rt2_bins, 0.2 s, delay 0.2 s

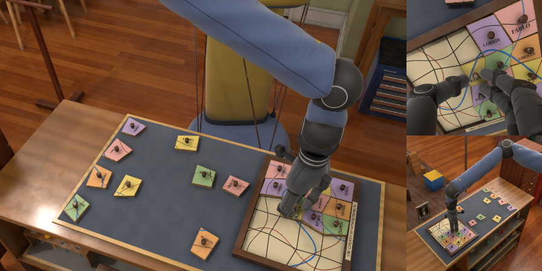R 836 36 858, 0 0 -100, -68 74 1, 17, tips 0 -21 176, 15 19 178, -15 19 178. Base. Camera 1330 -193 1646, -68 1 -74, 1 100 0

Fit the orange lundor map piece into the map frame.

0 142 91 131 128 128 130 234 128 128 128 128 128 128 128 128 128 128 128 128
